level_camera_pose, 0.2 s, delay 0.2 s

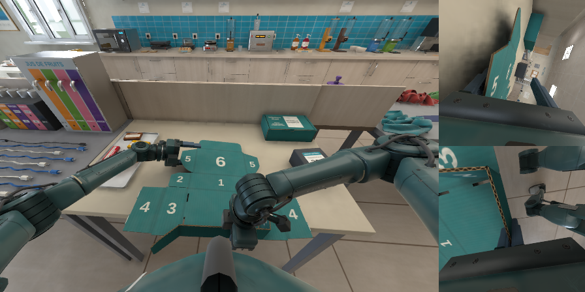R 39 455 160, -13 99 1, 0 1 -100, 3. L -101 440 468, 92 30 24, 29 -95 6, 84. Base. Head 0 40. Camera 500, 0 64 77, 100 0 0
R510614290487599501500501400003 L475610367592530524529405506084 B500500500 E500500

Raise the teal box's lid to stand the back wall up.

R509617290494600501501501400000 L475607365596520519523404484084 E500501
